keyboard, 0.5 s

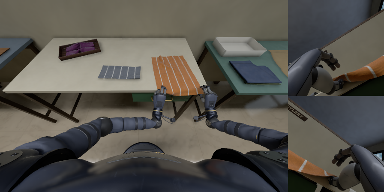R 400 545 399, -6 26 96, -1 -97 26, 31, tips 15 25 124, 24 70 125, 6 71 125, -10 40 66, -21 39 59. L 130 545 394, 18 25 95, -4 97 -24, 31, tips 15 -25 124, 24 -70 125, 6 -71 125, -10 -40 66, -21 -39 59. Base. Head 0 57. Camera 1403, 0 84 54, 100 0 0

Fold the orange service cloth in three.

R> f5 s1 x12 thumb 0 5 0 index -1 -5 -1 middle 0 -6 0 ring 1 0 0 little 0 0 1 L> f5 s4 x9 thumb 0 -3 0 index 0 3 0 middle 0 4 0 ring 0 0 1 little -1 0 0
